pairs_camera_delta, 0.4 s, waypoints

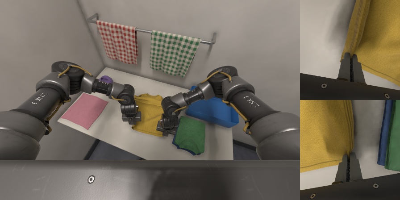R 96 215 725, -1 55 83, 97 22 -13, 3. L -107 153 746, 1 56 83, 100 -1 0, 3. Base. Head 0 56. Camera 758, 0 -56 -83

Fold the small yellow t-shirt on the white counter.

R: position x=-2 y=-15 z=-22 rotation rx=+0.9 ry=-2.0 rz=+1.5 grip=-1 | L: position x=-30 y=-13 z=-17 rotation rx=-0.8 ry=+6.8 rz=+5.3 grip=-2 | base forward=+0 left=+0 turn_left=+0.0
